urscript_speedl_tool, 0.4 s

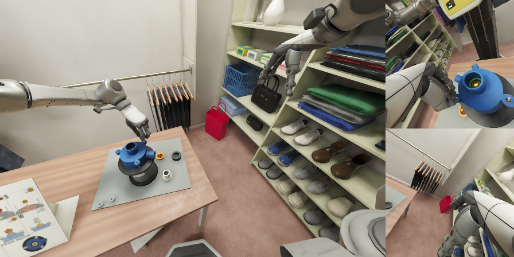R 261 173 399, 0 100 0, -13 0 99, 104, tips 9 -10 133, 25 112 135, 7 113 135, -11 113 131. L -248 449 431, 0 100 0, -88 0 47, 16, tips 16 -34 134, 25 -65 136, 7 -68 135, -12 -47 60. Base. Camera 700, 0 68 73, 100 0 0

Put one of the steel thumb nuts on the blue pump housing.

speedl(in_tool([-0.001, -0.001, 0.000, 0.00, 0.00, 0.00]), a=5) # right
rq_move(0) # right
set_thumb([0.000, 0.000, 0.000]) # right
set_index([0.000, 0.000, 0.000]) # right
set_middle([0.000, 0.000, 0.000]) # right
set_ring([0.000, 0.000, 0.000]) # right
speedl(in_tool([-0.002, 0.000, 0.036, 0.00, 0.00, 0.00]), a=5) # left
rq_move(254) # left
set_thumb([0.000, 0.000, 0.000]) # left
set_index([0.000, 0.000, 0.000]) # left
set_middle([0.000, 0.000, 0.000]) # left
set_ring([0.000, 0.000, 0.000]) # left
set_base([0.000, 0.000, 0.000])
